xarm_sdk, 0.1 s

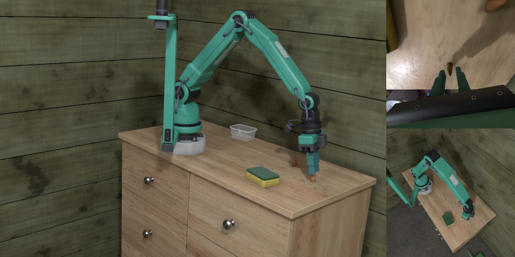R 444 -249 41, 16 -9 -98, 49 87 0, 25. Camera 149 -1680 553, -7 96 -27, 100 8 5
arm.set_servo_cartesian([444.2, -249.3, 41.1, -180.0, 10.9, 150.8])
arm.set_gripper_position(194)

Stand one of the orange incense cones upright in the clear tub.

arm.set_servo_cartesian([444.2, -249.3, 32.1, -180.0, 10.9, 150.8])
